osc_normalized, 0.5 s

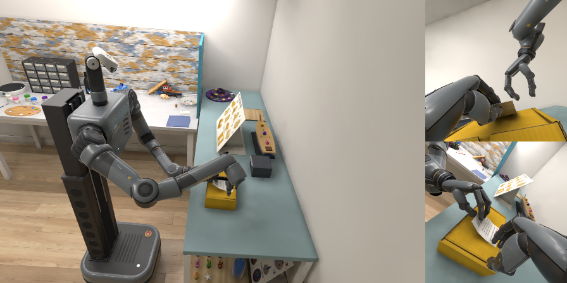R 652 -105 980, 0 0 -100, 9 100 0, 29, tips 17 24 124, 26 69 124, 6 70 125, -15 70 121. L 578 -29 963, 85 -27 -45, -52 -25 -82, 0, tips 17 -43 122, 24 -53 124, 6 -59 123, -14 -57 120. Base. Camera 563 -974 1838, -1 83 -56, 100 6 7

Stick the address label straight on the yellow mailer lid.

[0.007, 0.280, -0.074, -0.002, 0.005, -0.001, 0.39, 0.000, 0.000, 0.000, 0.000, 0.000, 0.000, 0.000, 0.000, 0.000, 0.000, 0.000, 0.000, -0.002, -0.005, 0.000, 0.000, 0.000, 0.000, 1.00, 0.001, -0.009, -0.008, 0.000, 0.000, 0.000, 0.000, 0.006, 0.000, 0.000, 0.000, 0.000, 0.000, 0.000, 0.000]
